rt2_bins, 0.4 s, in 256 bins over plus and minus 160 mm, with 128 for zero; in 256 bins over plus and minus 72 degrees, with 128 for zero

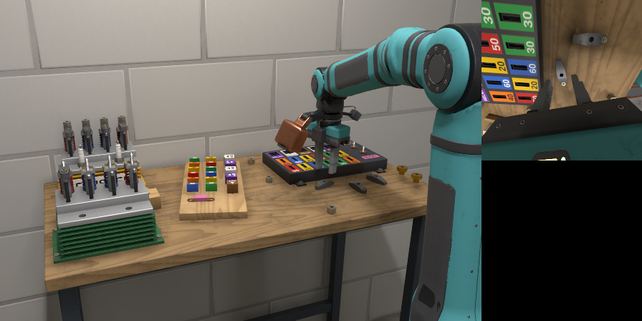R 609 -179 59, 0 0 -100, -99 -16 0, 38. Base. Camera -335 613 531, 82 -46 -35, -49 -87 0

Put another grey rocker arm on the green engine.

0 128 129 119 128 128 127 168 128 128 128
